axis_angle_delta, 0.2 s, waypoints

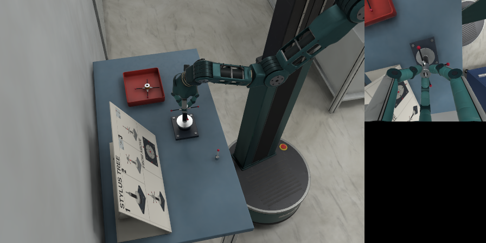R -113 -491 152, 0 0 -100, 88 48 0, 18, tips 0 -17 152, 15 9 152, -15 9 152. Base. Camera 664 -918 1254, -52 28 -81, 46 89 1

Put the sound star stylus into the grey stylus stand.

position: 0.0 -0.1 -0.1; rotation: -0.96 0.18 -0.22 0.1; gripper: 1.8; thumb: 0.0 -0.1 0.0; index: 0.1 0.0 0.0; middle: -0.1 0.0 0.0
base: 0.0 0.0 0.0
